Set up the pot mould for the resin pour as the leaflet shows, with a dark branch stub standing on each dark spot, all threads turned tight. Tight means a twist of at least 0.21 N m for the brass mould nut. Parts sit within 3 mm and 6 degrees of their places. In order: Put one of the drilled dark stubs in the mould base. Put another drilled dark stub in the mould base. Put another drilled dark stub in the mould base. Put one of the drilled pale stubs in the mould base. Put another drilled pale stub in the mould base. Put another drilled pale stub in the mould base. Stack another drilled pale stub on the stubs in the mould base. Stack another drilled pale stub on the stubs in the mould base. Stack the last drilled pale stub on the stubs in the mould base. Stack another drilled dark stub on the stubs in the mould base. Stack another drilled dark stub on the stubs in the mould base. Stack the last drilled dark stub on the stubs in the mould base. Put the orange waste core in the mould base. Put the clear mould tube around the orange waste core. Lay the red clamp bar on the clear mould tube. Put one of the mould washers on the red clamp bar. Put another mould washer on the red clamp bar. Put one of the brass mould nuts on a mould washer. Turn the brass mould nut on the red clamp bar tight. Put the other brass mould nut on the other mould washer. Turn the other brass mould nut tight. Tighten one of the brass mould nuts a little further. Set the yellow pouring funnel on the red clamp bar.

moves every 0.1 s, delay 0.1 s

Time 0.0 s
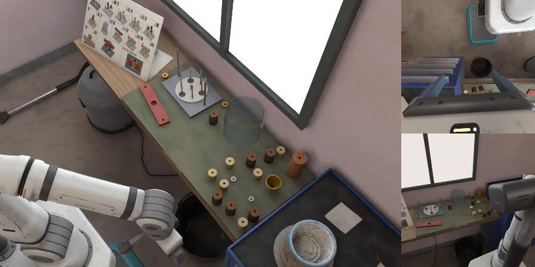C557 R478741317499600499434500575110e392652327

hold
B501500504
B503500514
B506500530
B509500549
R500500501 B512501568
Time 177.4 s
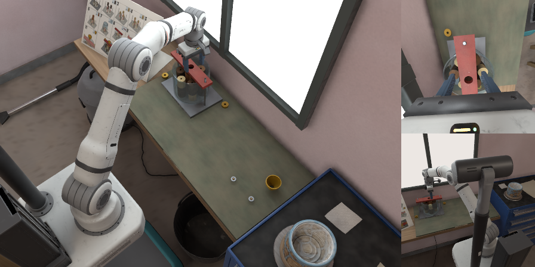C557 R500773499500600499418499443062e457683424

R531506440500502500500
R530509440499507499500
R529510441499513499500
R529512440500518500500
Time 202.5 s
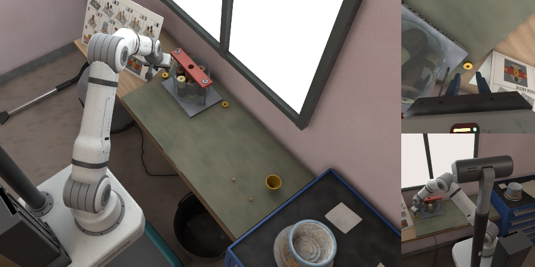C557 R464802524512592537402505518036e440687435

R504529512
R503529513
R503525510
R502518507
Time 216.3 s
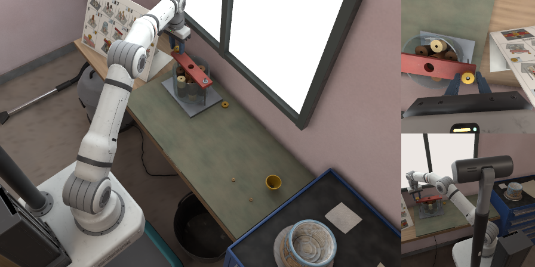C557 R482776527501600499417501556037e450700441

R500499500500435500500
R500499500500436500500
R500500500500436500500
R500500499500436500500
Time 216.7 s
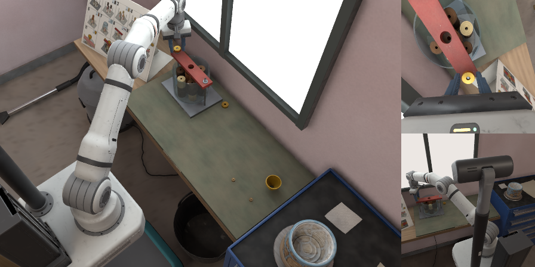C557 R482776527501600499404500471037e450700441

R500500500500435500500
R500500500500436500500
R500500500500436500500
R500499500500436500500
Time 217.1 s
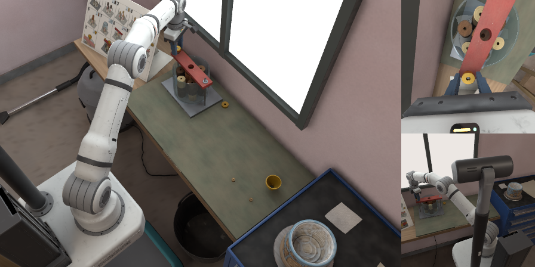C557 R482776527500600499462499407037e450700441

R500500500500437500500
R500500500500443500500
R500500499500452500500
R500499500500471500500
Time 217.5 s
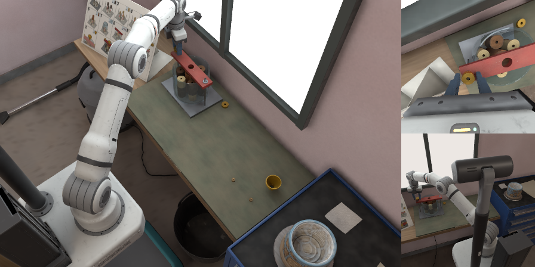C557 R482776527500600499536499407037e450701441

hold
hold
R499500500501500500500
hold
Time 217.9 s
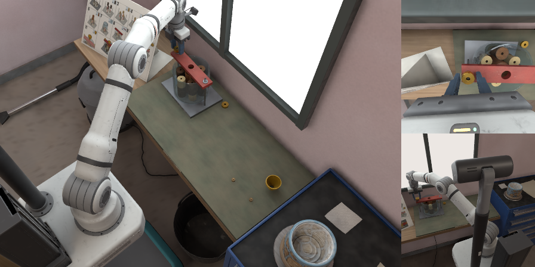C557 R482776527500600499566499425037e450701442

R500499499500500500500
R500500500500500500483
R500500500500501500500
R500500500500510500500
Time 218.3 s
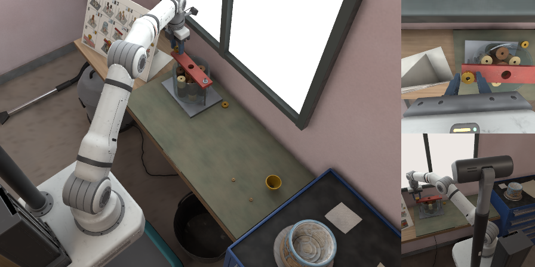C557 R482776526500600499566499425037e450700441

R500499499500526500500
R500499500500542500500
R500499500500555500500
R500499500500562500500
